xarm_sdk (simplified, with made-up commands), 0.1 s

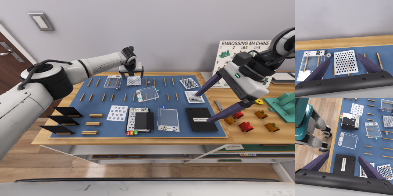R 382 -236 1021, 0 34 -94, 100 1 0, 120. L 729 103 903, 52 5 -85, 10 -100 0, 114. Base. Head 0 50. Camera 147 0 1352, 64 0 -77, 0 -100 0
right.set_servo_cartesian([382.3, -236.4, 1021.5, 179.8, -20.1, 90.6])
right.set_gripper_position(800)
left.set_servo_cartesian([728.7, 103.0, 903.3, 179.8, -31.8, 5.6])
left.set_gripper_position(757)
base.move(0.0, 0.0, 0.0)
head.move(0.0, 50.1)

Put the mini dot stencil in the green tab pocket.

right.set_servo_cartesian([382.2, -236.2, 1021.6, 179.9, -20.1, 90.6])
left.set_servo_cartesian([728.7, 101.6, 889.5, 180.1, -30.1, 5.4])
base.move(-0.1, 0.0, 0.0)
head.move(0.1, 50.0)
